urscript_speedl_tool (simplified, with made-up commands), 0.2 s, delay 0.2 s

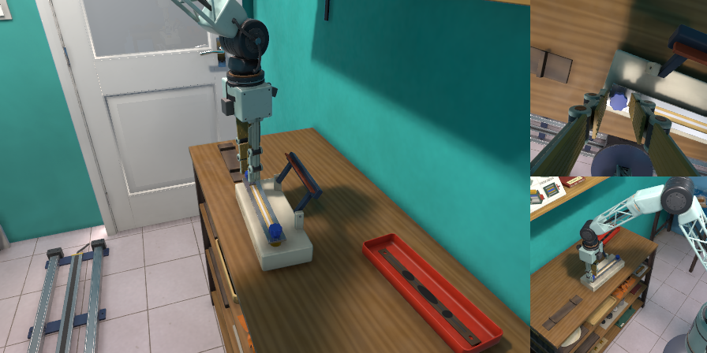R -50 504 870, 0 100 0, 46 0 -89, 38. Camera 613, -1 52 85, 100 2 0

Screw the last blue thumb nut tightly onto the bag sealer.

speedl(in_tool([0.000, 0.000, 0.000, 0.00, 0.00, -0.02]), a=5)
rq_move(253)
